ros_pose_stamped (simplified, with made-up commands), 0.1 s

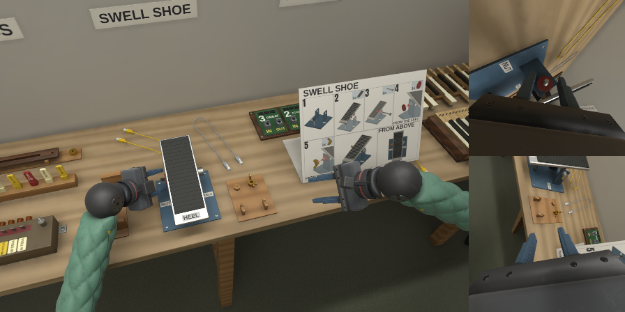R 720 -141 159, 52 54 -66, 80 -4 60, 43. L 937 239 71, 53 -64 -56, 70 -4 71, 43. Base. Camera 317 224 881, 61 -21 -77, -31 -95 2
right_pose: {position: {x: 0.7199, y: -0.1414, z: 0.1587}, orientation: {x: 0.591, y: 0.694, z: 0.412, w: 0.026}}
right_gripper: {position: 0.0431}
left_pose: {position: {x: 0.9371, y: 0.2389, z: 0.0709}, orientation: {x: 0.720, y: 0.510, z: 0.034, w: 0.470}}
left_gripper: {position: 0.0432}
base: {forward: 0.0000, left: 0.0000, turn_left: 0.000}

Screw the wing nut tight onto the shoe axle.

right_pose: {position: {x: 0.7070, y: -0.1688, z: 0.1655}, orientation: {x: 0.591, y: 0.694, z: 0.410, w: 0.026}}
left_pose: {position: {x: 0.9287, y: 0.2528, z: 0.0902}, orientation: {x: 0.730, y: 0.503, z: 0.049, w: 0.459}}
base: {forward: 0.0001, left: 0.0001, turn_left: 0.001}
